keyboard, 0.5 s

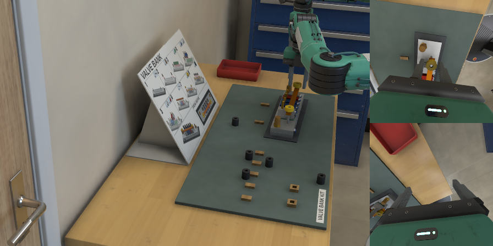R 451 686 2039, 0 100 0, 57 0 82, 110. L 402 741 1752, 0 100 0, 94 0 -33, 37. Base. Camera 837, 1 46 89, 100 -2 0

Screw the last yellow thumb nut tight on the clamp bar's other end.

L> e7 x36
